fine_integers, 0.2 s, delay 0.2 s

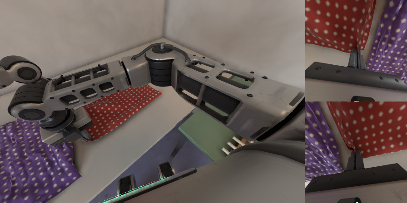R 314 170 831, 0 0 -100, 39 -92 0, 2. L 453 240 836, 1 -2 -100, -39 92 -2, 2. Base. Head -17 52. Camera 112 -22 1213, 59 -18 -78, -30 -96 0
31361,17000,83145,30770,6238,70,212,45303,24012,83567,-6252,30688,-291,176,0,0,0,-3006,9000

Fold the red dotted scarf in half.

31082,17665,81918,30810,6248,-53,201,44814,25253,82375,-6272,30793,-375,61,0,0,0,-3003,8996
